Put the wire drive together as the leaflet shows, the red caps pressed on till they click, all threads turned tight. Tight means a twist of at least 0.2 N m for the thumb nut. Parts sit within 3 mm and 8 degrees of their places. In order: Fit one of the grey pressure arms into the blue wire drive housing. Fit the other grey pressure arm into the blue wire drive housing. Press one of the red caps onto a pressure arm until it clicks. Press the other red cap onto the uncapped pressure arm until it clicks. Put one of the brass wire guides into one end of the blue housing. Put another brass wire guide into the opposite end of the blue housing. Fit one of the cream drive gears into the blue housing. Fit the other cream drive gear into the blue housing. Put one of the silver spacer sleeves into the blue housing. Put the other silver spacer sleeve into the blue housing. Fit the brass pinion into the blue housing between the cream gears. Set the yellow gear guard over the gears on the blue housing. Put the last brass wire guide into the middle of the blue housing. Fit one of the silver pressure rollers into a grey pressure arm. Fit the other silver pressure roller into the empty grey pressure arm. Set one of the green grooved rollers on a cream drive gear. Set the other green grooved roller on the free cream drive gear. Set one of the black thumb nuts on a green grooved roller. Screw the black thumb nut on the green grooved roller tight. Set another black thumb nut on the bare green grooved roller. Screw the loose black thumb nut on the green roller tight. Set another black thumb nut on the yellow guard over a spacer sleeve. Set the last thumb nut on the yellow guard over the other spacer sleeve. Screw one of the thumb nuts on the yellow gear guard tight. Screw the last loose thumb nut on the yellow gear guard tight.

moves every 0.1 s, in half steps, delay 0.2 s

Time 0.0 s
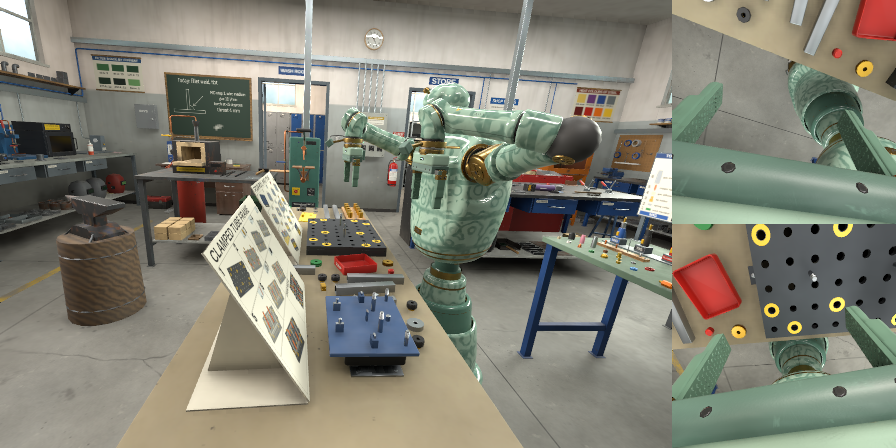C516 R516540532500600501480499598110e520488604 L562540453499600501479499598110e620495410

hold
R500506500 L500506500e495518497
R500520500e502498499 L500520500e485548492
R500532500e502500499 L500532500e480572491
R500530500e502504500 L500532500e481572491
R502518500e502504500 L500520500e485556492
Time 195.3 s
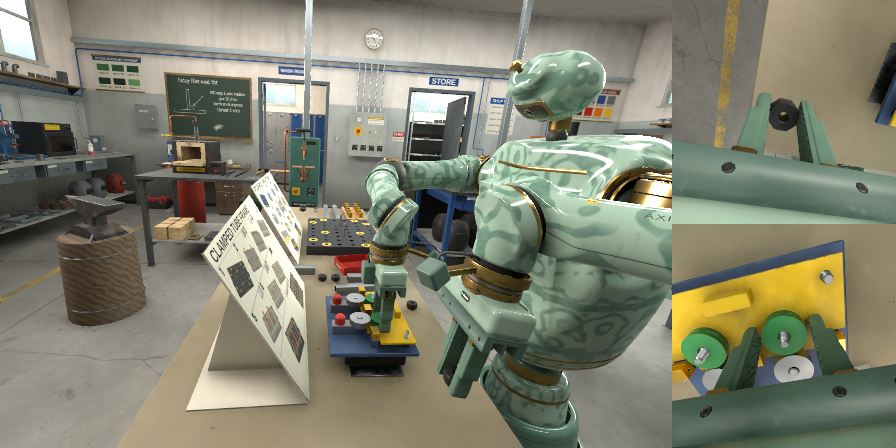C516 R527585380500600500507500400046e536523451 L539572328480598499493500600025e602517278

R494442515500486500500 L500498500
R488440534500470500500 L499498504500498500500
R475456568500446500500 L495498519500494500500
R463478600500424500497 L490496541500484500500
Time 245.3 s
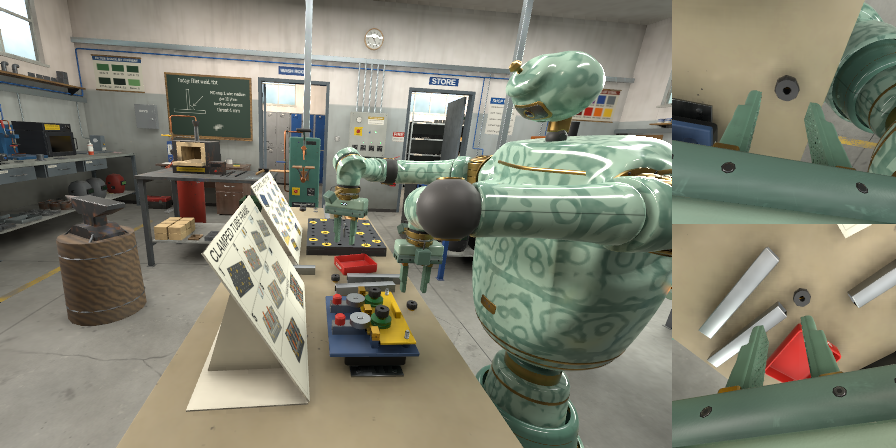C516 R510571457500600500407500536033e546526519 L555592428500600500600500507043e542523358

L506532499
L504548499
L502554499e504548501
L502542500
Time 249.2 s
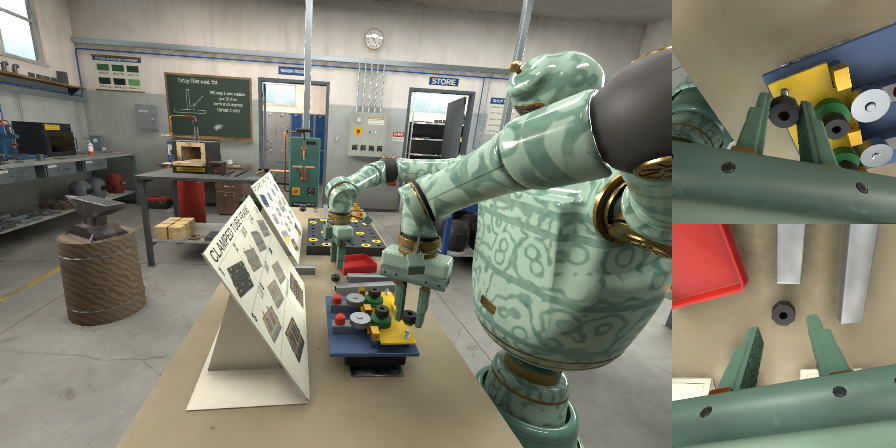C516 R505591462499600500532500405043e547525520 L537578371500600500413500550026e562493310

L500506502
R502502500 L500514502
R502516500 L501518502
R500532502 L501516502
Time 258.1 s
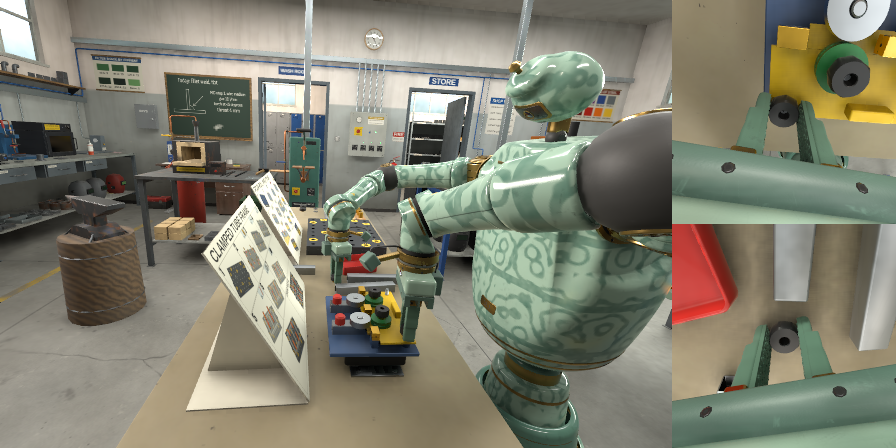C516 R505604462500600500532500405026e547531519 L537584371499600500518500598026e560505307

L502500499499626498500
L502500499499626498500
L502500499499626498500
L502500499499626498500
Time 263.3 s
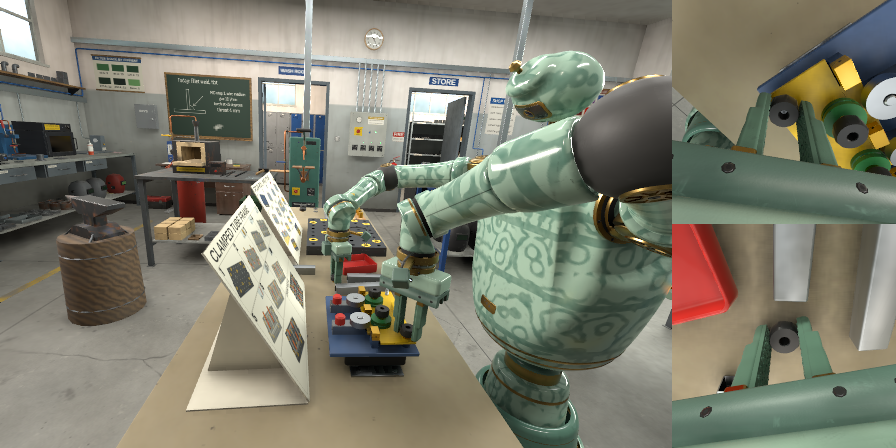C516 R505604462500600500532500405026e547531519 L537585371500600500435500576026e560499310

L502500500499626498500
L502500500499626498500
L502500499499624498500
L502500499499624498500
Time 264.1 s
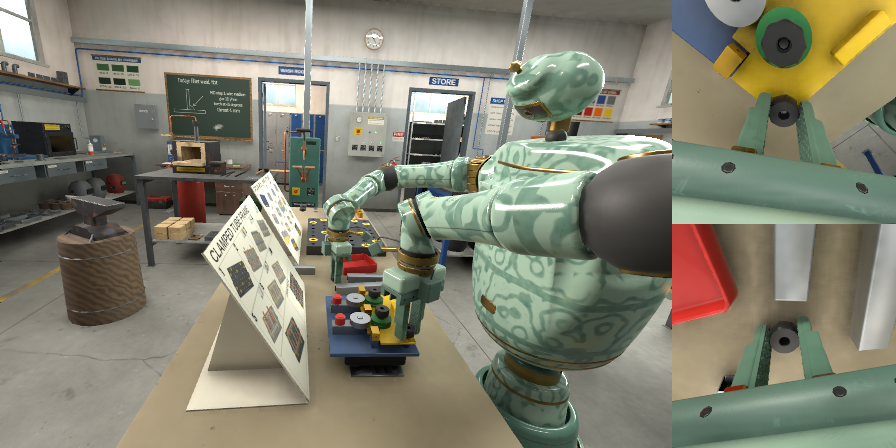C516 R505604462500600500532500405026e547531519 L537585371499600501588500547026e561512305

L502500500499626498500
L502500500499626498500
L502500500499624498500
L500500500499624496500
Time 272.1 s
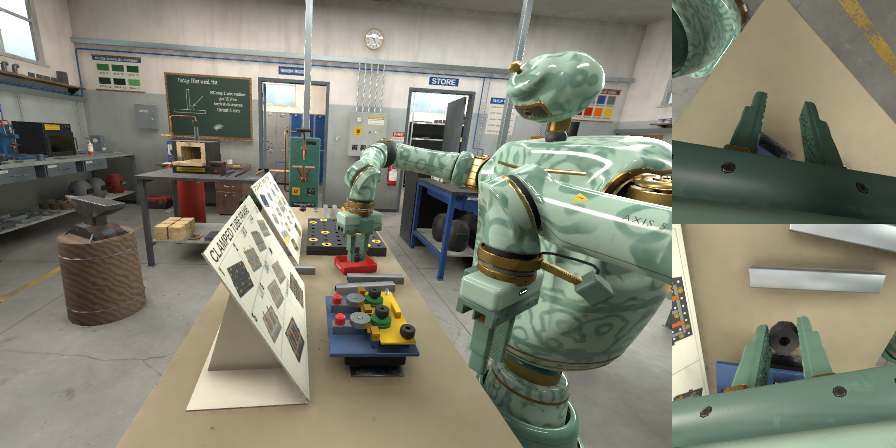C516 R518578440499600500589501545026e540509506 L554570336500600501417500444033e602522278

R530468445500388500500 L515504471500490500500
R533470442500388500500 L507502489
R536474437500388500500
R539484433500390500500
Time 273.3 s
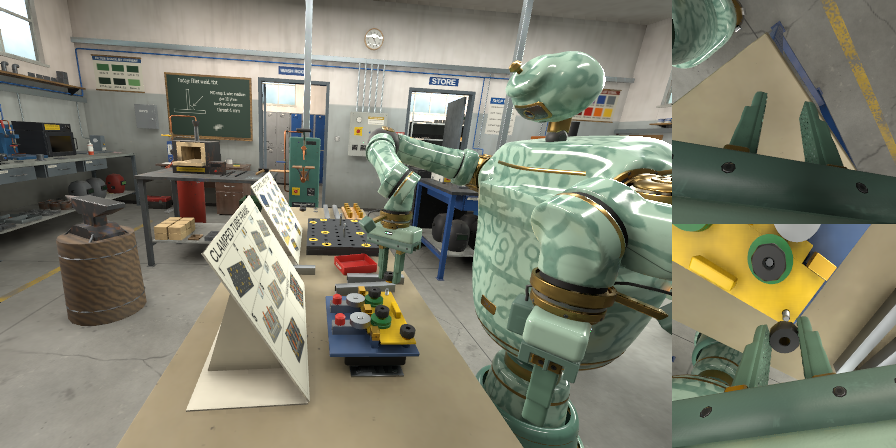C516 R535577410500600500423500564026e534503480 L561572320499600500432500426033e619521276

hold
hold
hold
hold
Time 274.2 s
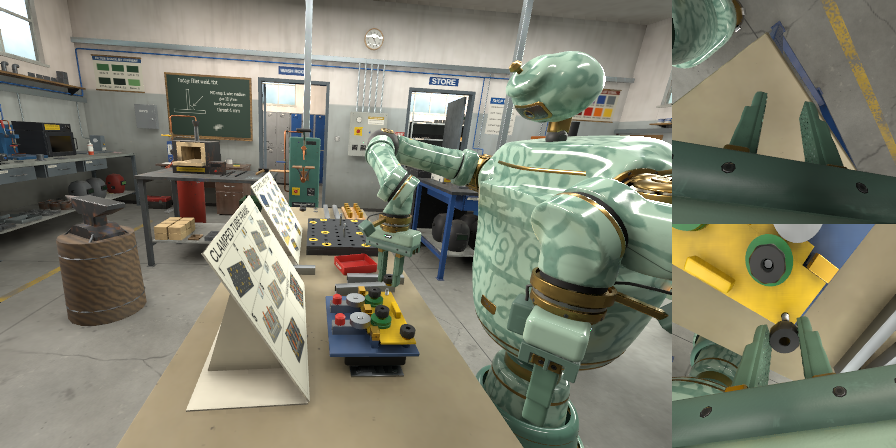C516 R535579410500600500423500564026e534504480 L561572320499600500432500426033e619521276

R502520500
R503518503
hold
hold
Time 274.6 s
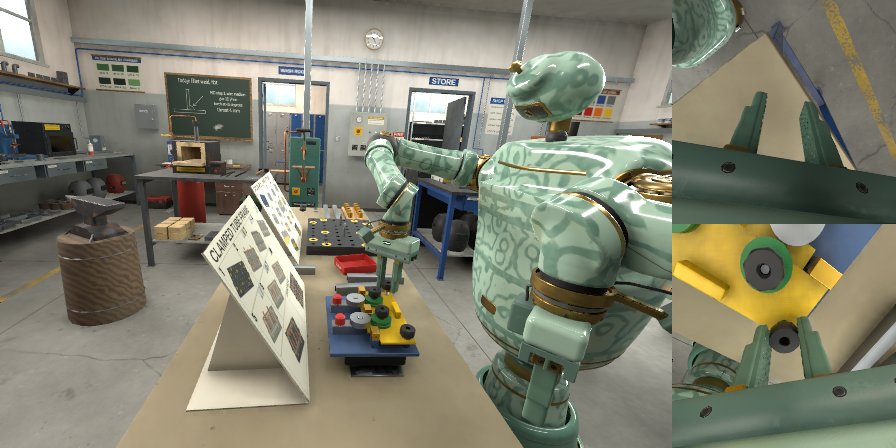C516 R534583410499600500423500564026e534506479 L561572320499600500432500426033e619521276

R503500503500550498500
R501500502501600496500
R501502502501624496500
R501502502499624496500
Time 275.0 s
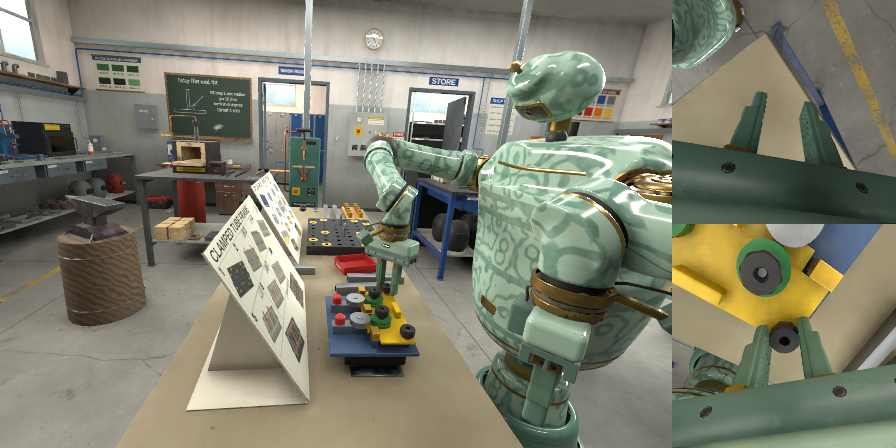C516 R534584410499600500431499572026e533507479 L561572320499600500432500426033e619521276

R501502502499626498500
R501502502499626498500e497534512
R504502501499626498500
R504502501499626498500
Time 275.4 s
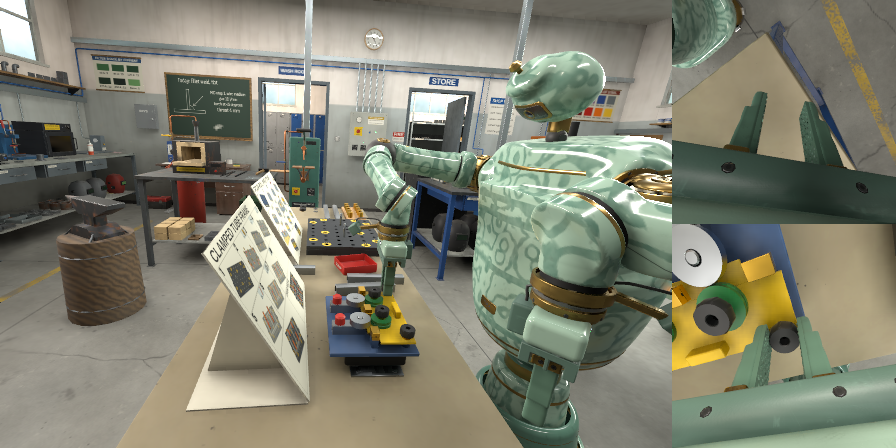C516 R534584410499600501513500599026e533511480 L561572320499600500432500426033e619521276

R504502501499626498500
R504502501499624498500
R502502500498624500500
R502502499498626500500e502542511
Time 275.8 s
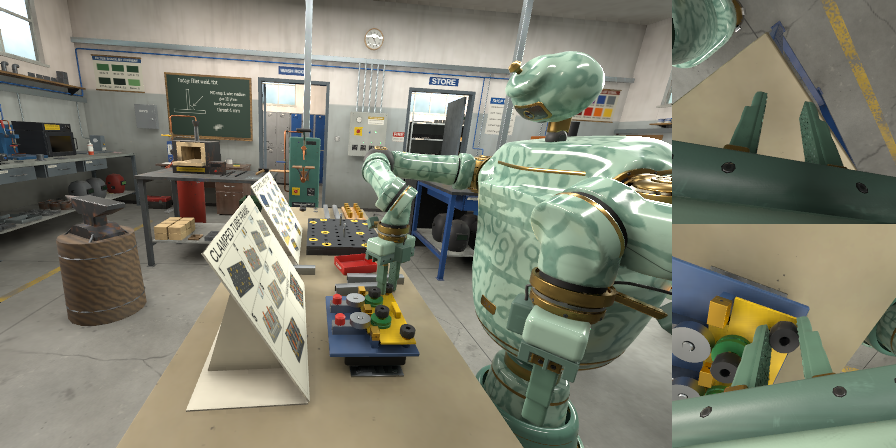C516 R534584411499600501586500552026e533517482 L561572320499600500432500426033e619521276

R502502499498626500500
R502502499498624500500
R502502499498624500500
R500502498498624500500
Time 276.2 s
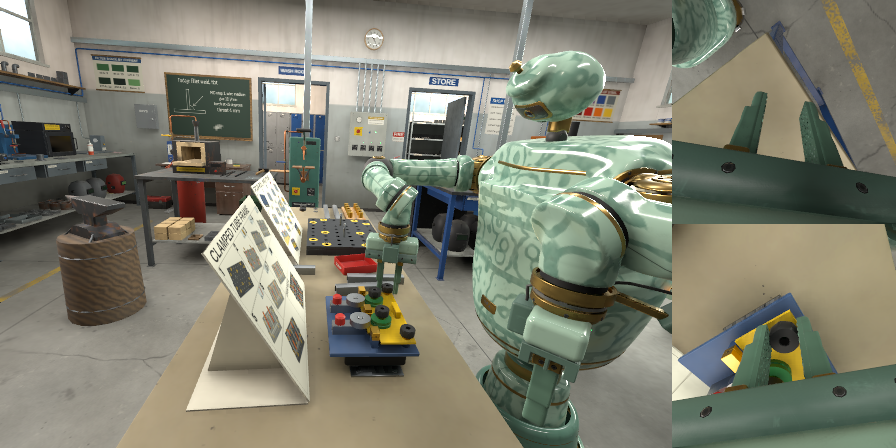C516 R534584411500600501597501476026e533524483 L561572320499600500432500426033e619520276

R500502498498626500500
R500502500498626500500
R500502500498626500500e507546498
R500502500498624500500
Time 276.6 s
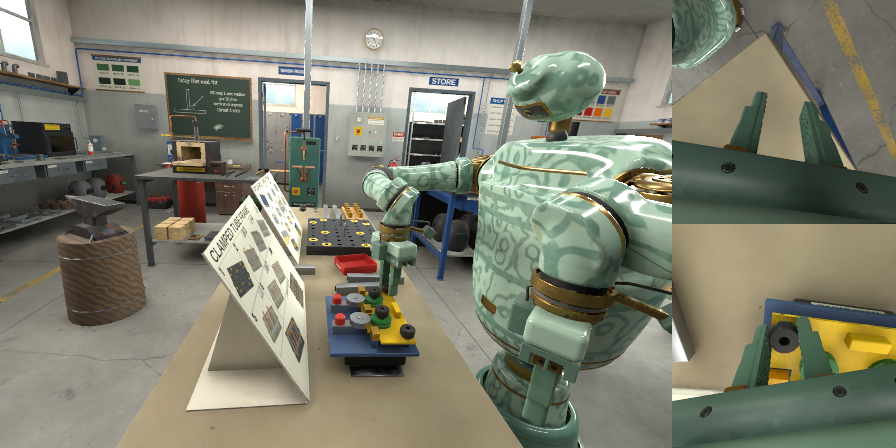C516 R535584410500600500532501405026e533531483 L561572320499600500432500426033e619520276

R500502500498624500500e507534498
R500502500498626500500e504516499
R500502502498626500500e502506500
R500502502498626500500e504510501
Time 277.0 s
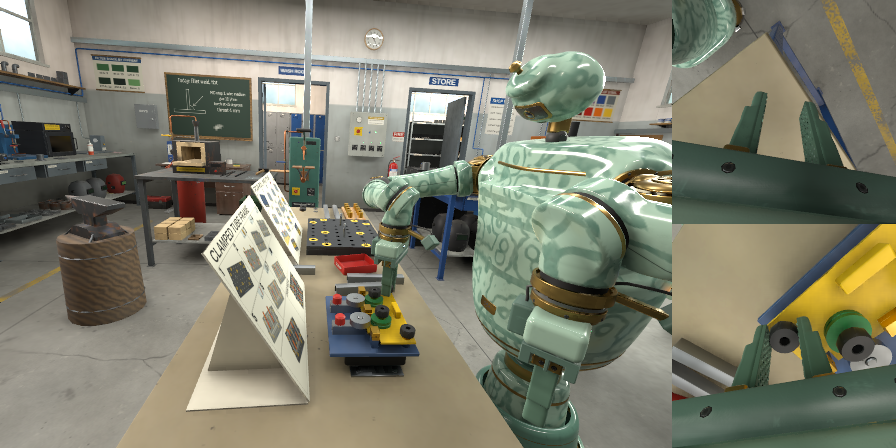C516 R535584410499600500456500410026e534539482 L561572320499600500432500426033e619521276

R500502502498626500500
R499502504498608500510
R501502504498528500500
R501500504500434500500
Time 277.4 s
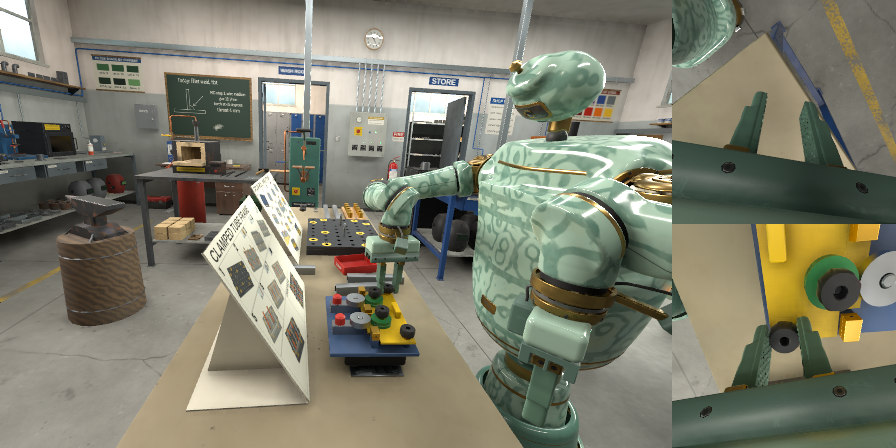C516 R534584410499600500401499489026e535541481 L561572320499600500432500426033e619520276

R500496502500386500500
R500496500500376500500
R500496500498376500500
R500498500500376502500
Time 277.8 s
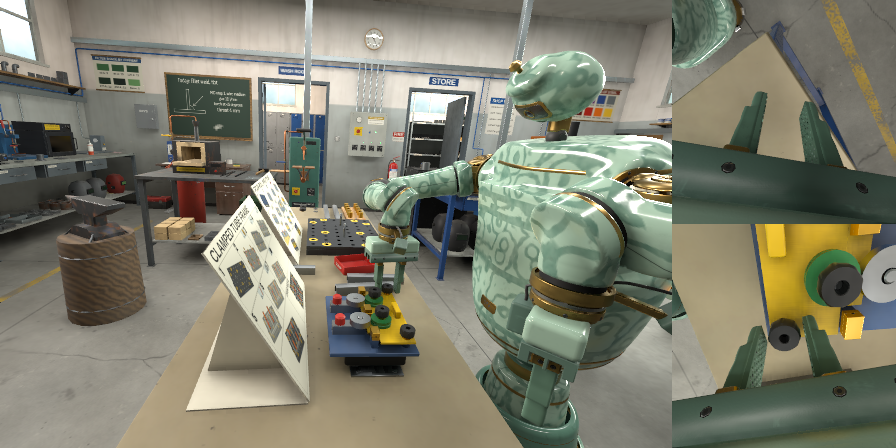C516 R534584410500600500405500468036e535539482 L561572320499600500432500426033e619520276

R500498500500374502500
R502498499500374500500
R502498500500374500500
R500498500498374500500
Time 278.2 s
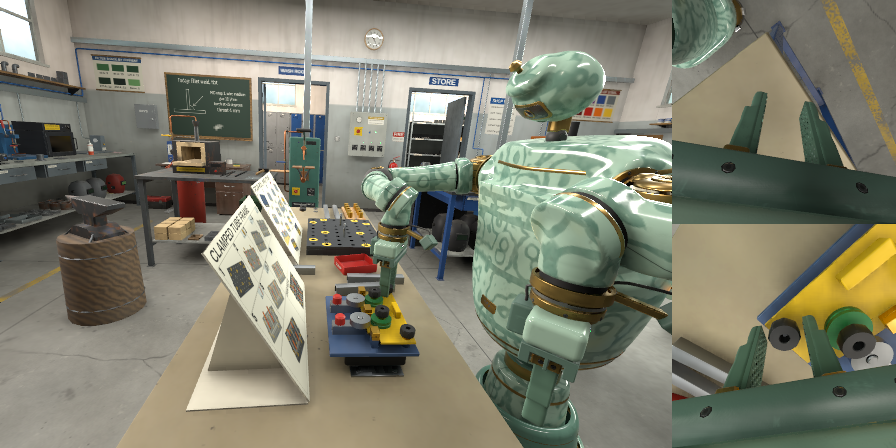C516 R534584410499600500455500411036e533530483 L561572320499600500432500426033e619520276

R500498500498376501500e498474500
R500498500500376502500
R502498500500376502500
R500498500500374500500
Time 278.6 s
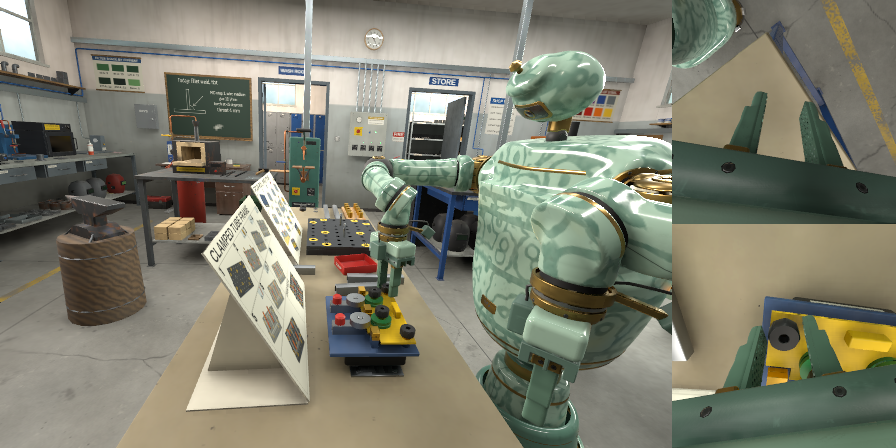C516 R534584410500600500552500415036e533523483 L561572320499600500432500426033e619520276

R502500500500374500500
R500498500500374502500
R500498500500376502500
R500498500500376502500
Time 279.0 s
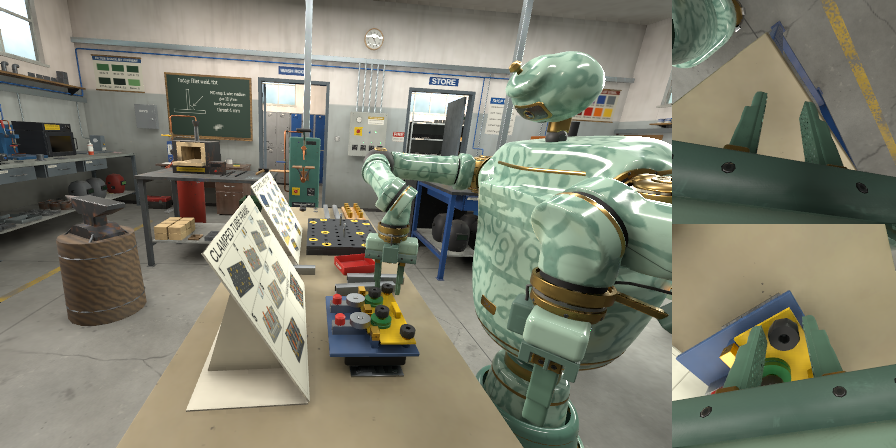C516 R534584410500600500597500476036e533517481 L561572320499600500432500426033e619521276

R502500500500376500500
R502498500500376500500
R500498500500376500500
R500498500500376502500
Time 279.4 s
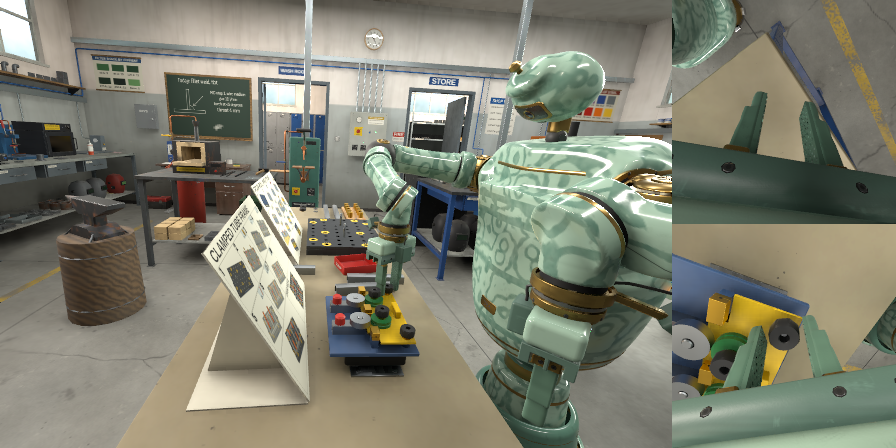C516 R534584410499600500579500561036e533511480 L561572320499600500432500426033e619521276

R500498500500374502500
R502500500500374500500
R501500502500374500500
R500498500500384502500
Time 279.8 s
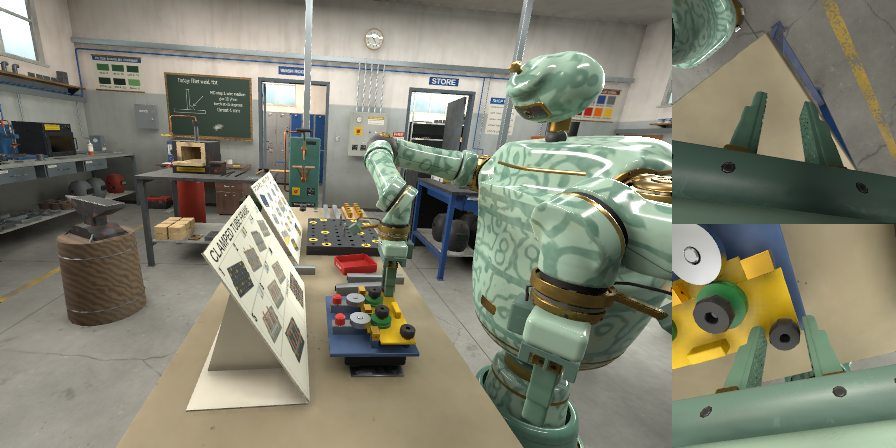C516 R534584410500600500491500600036e534506479 L561572320499600500432500426033e619521276

R500498500500426502500
hold
R502500500500496500500
hold
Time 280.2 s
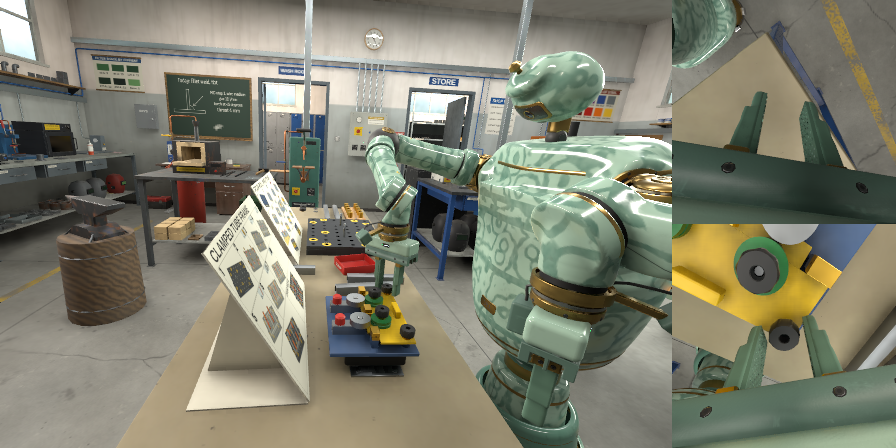C516 R534584410500600500424500565036e534503478 L561572320499600500432500426033e619521276

hold
R500498500
R500498500500526500464e498512501
R500500500500574500500
R502500500500610498500
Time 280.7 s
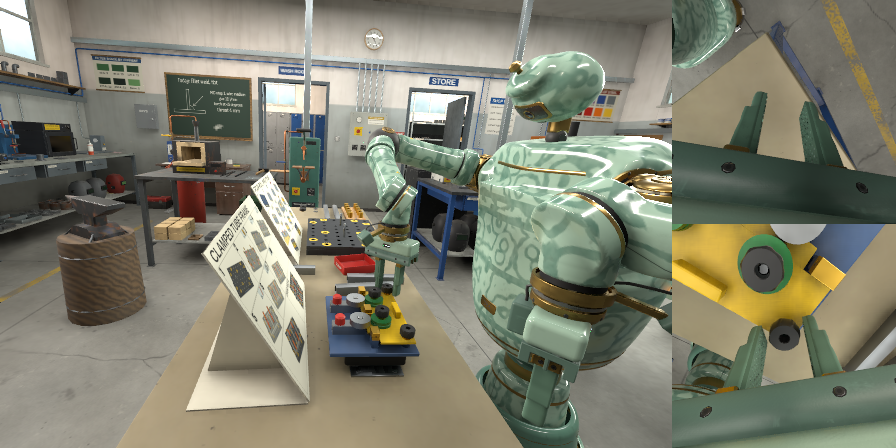C516 R534584410500600500424500565036e534503478 L561572320499600500432500426033e619521276

R502500500500624498500
R502500500500626498500
R502500500499624498500
R502500500499624498500
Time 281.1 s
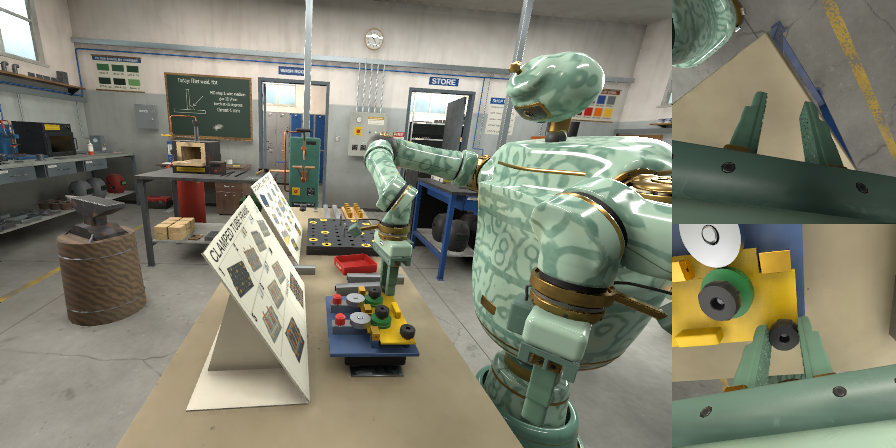C516 R534584410499600500491500600026e534506479 L561572320499600500432500426033e619521276

R502502500499624498500
R502502499499626498500
R502502499499626498500
R502502499499624498500
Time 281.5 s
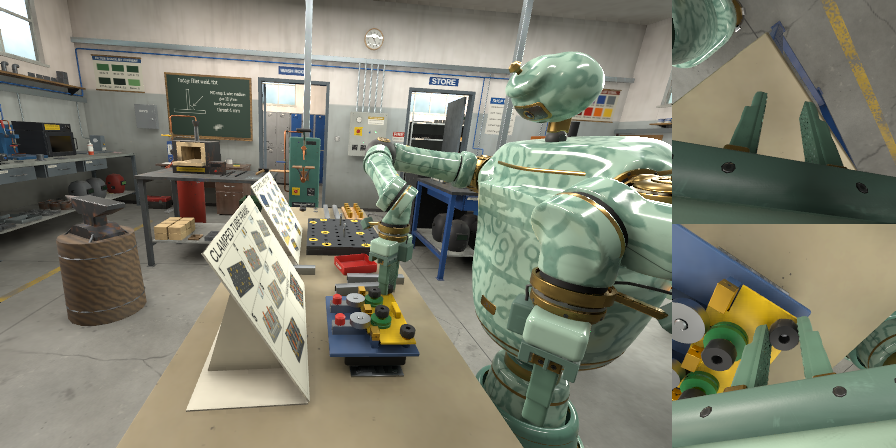C516 R534584411499600500563500577026e533510480 L561572320499600500432500426033e619521276

R502502499499626498500
R500502498499624498500
R500502498499624498500e500538508
R500502498499624498500
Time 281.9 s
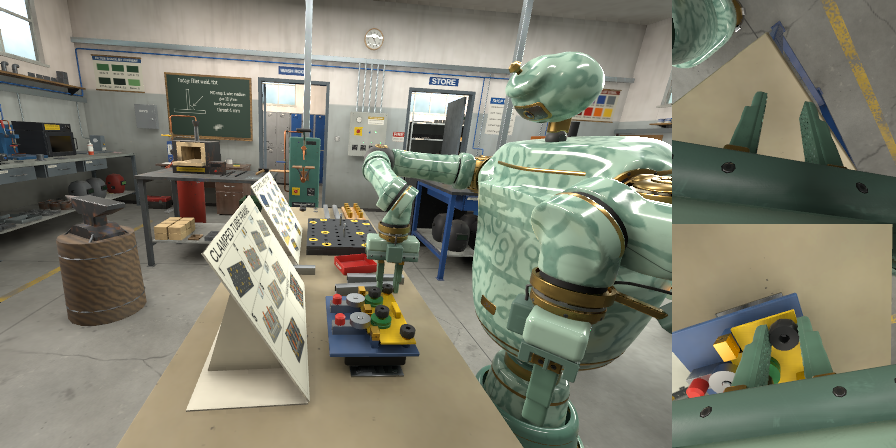C516 R534584411499600500600501498026e533515481 L561572320499600500432500426033e619521276

R500502500499626498500
R500502500499626498500
R500502500499624498500
R500502500499624498500
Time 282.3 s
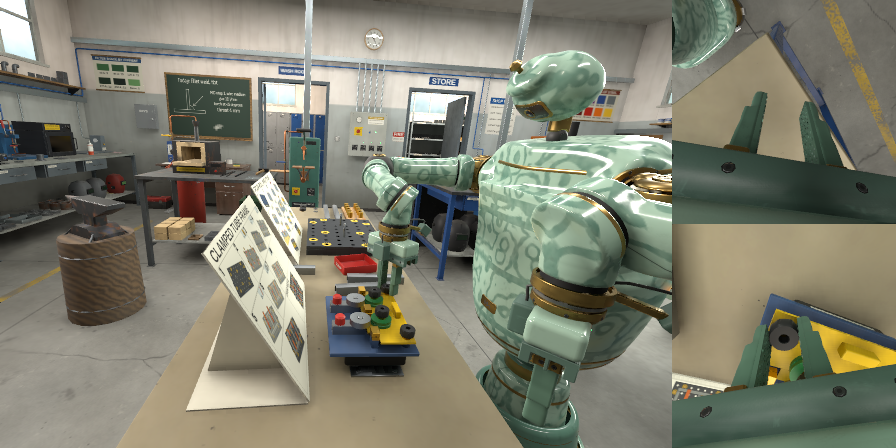C516 R534584410499600501552501414026e533522482 L561572320499600500432500426033e619520276

R500502500498626500500
R500502500498626500500
R500502502498626500500e506546501
R500502502498626500500
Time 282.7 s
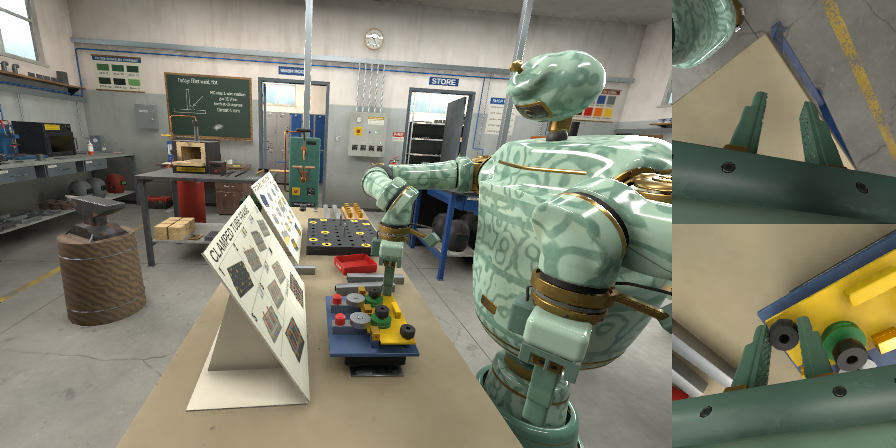C516 R534584410500600501477500403026e533528482 L561572320499600500432500426033e619520276

R500502502498624500500
R500502502498624500500
R500502502498626500500
R501502502500572500510
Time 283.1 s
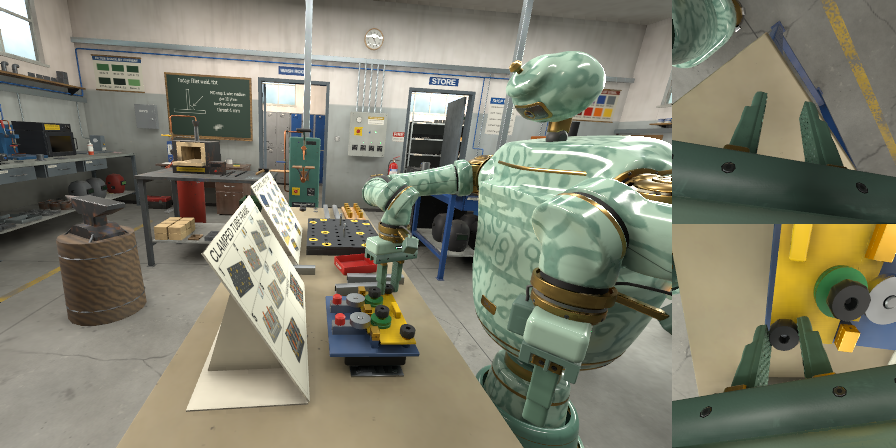C516 R534584410500600500405500468026e534537482 L561572320499600500432500426033e619521276

R501502502500476500509
R501502502500404500500
R500500502498378500500
R500498500498374500500
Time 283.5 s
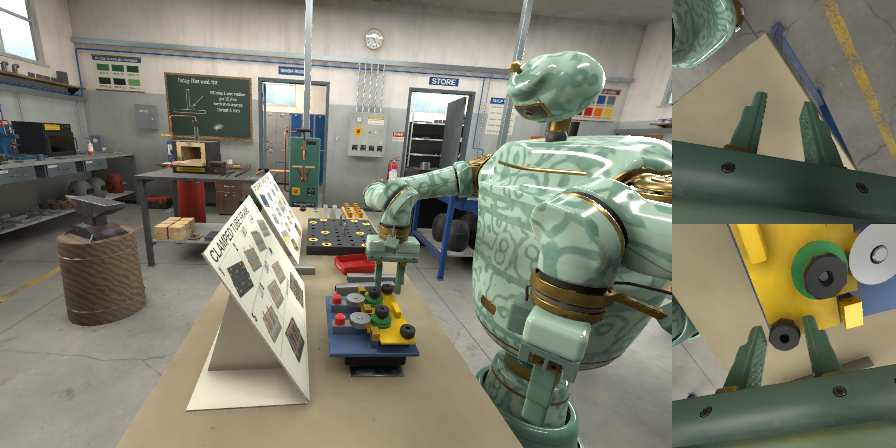C516 R534584410500600500400500490035e535540482 L561572320499600500432500426033e619521276

R500498500500374500500
R500498500500374502500e496468501
R502498500500376502500
R502498500500376502500
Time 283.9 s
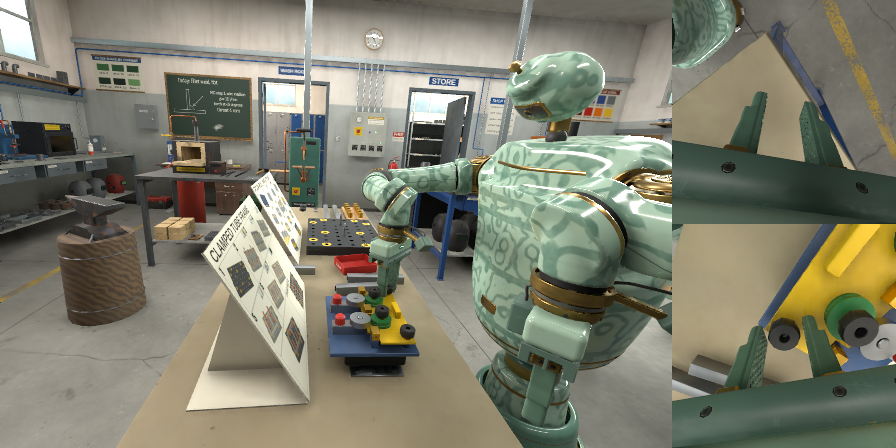C516 R534584410500600500437500422035e533532483 L561572320499600500432500426033e619521276

R500498500500376500500
R500498500500374500500
R500498500498376500500
R500498500498376501500
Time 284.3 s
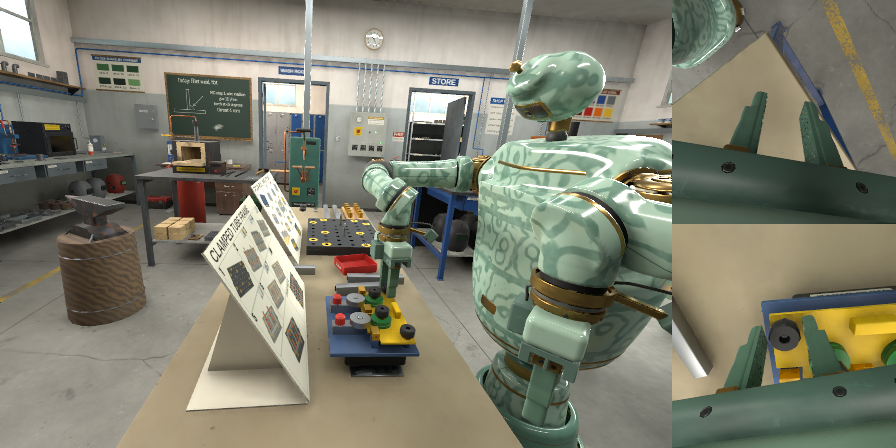C516 R534584410500600500532500405035e533525483 L561572320499600500432500426033e619520276

R500498500500376502500
R502498500500374502500
R502498500500374500500
R500500500500376500500
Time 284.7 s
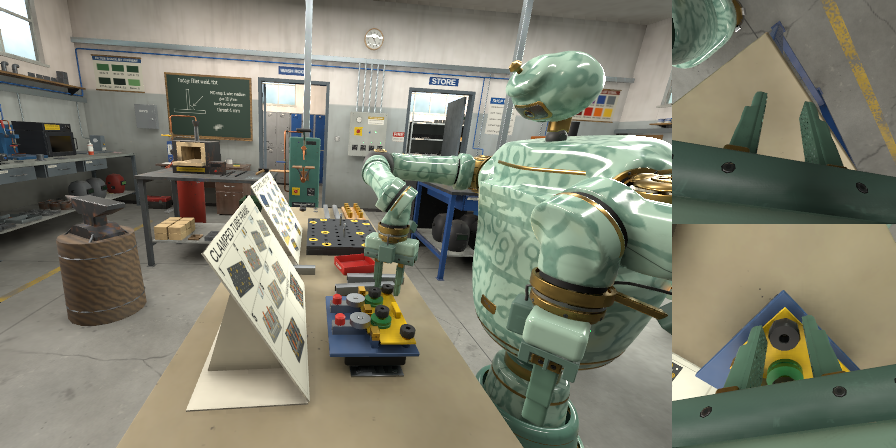C516 R534584410500600500594501466035e533518482 L561572320499600500432500426033e619520276

R500500500500376502500
R500498500500376502500e501482494
R502498500500376500500
R500498500500374500500
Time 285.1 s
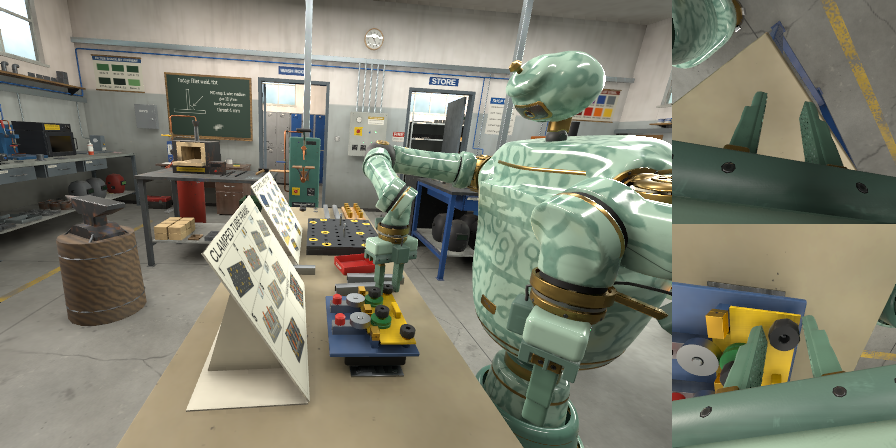C516 R534585410499600500586500551035e533512481 L561572320499600500432500426033e619520276

R500498500500374502500
R500498500500374502500
R502500500500376500500
R502500500500376500500
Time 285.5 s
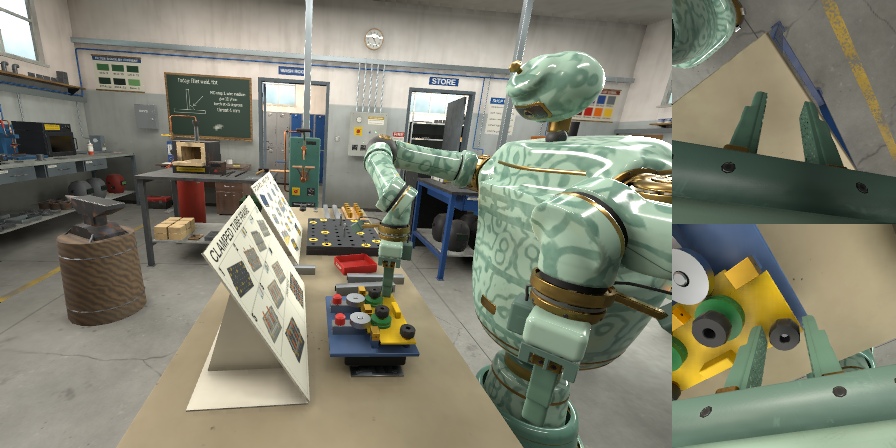C516 R534584410499600500513500599035e533508479 L561572320499600500432500426033e619520276

R500498500500376502500
R500498500500402502500
R502498500500450500500
R502500500500486500500
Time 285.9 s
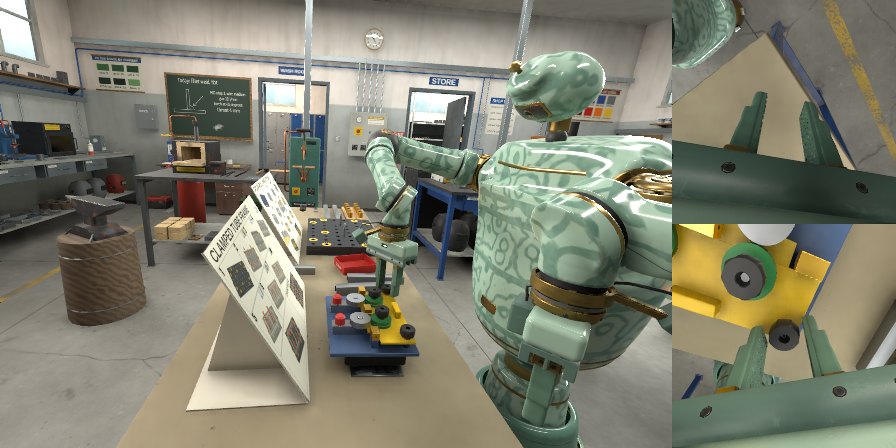C516 R534584410500600500432500573035e534504478 L561572320499600500432500426033e619521276

hold
hold
R500500500500550500465
R500500500500600498500
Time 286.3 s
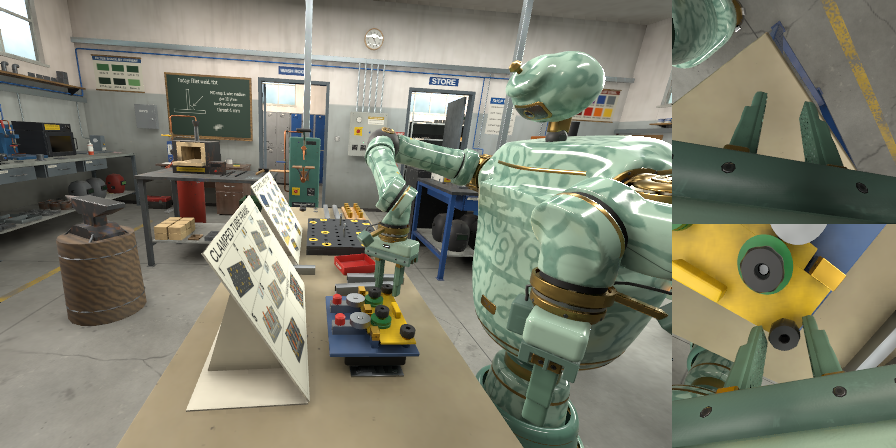C516 R534584410500600500423500564035e534503478 L561572320499600500432500426033e619520276

R502500500500624498500
R502500500500624498500
R502500500500624498500
R502500500499626498500e496528507
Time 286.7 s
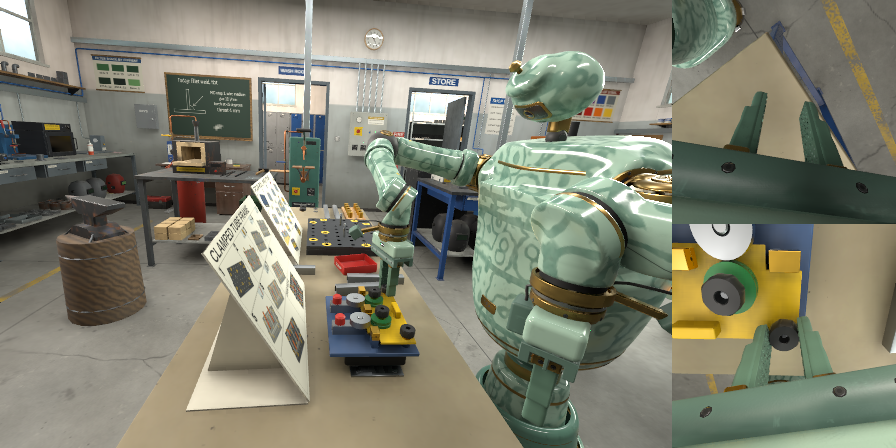C516 R534584410499600500479500598026e534505478 L561572320499600500432500426033e619520276

R502500500499626498500
R502500500499626498500
R502500499499624498500
R502500499499624498500
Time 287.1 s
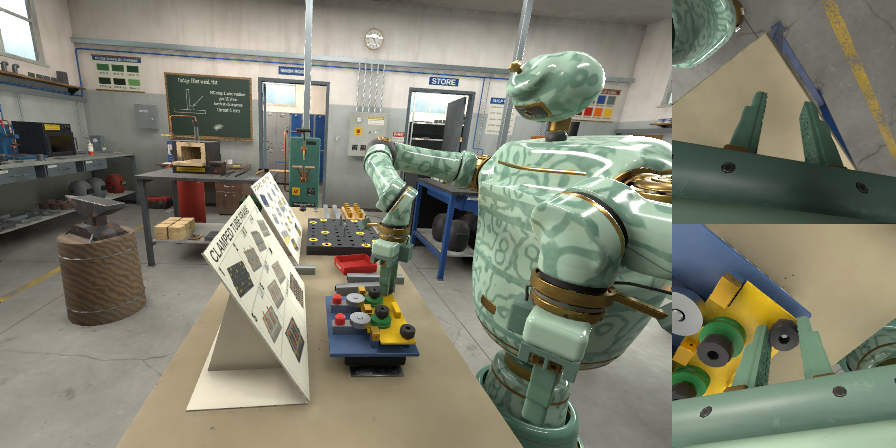C516 R534584411499600500564500577026e533510480 L561572320499600500432500426033e619520276

R502500499499626498500
R500500498500624498500
R500500500500624498500
R500500500499626498500e499536504
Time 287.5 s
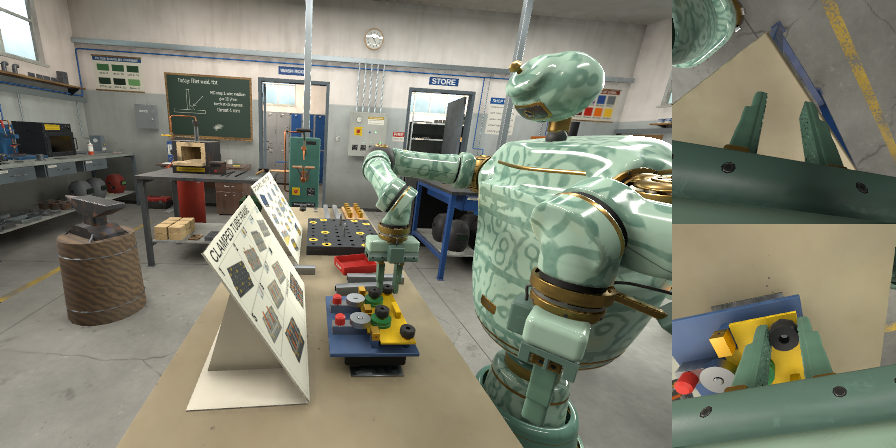C516 R534584411500600500600500498026e533515481 L561572320499600500432500426033e619520276

R500500500499624498500
R500500500499626498500
R500500500499624498500
R500500500499626498500
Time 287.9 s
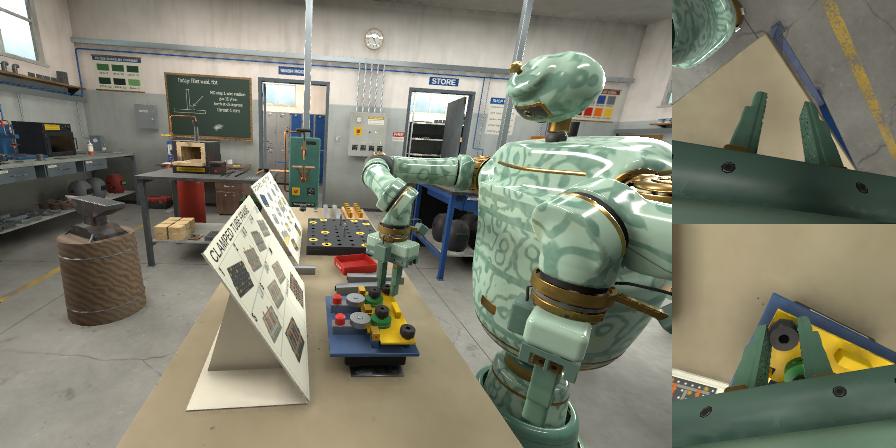C516 R534584410499600500561501421026e532521482 L561572320499600500432500426033e619521276

R500500500499624498500
R500500500499626498500e506542501
R500500502499624498500
R500500502500624500500
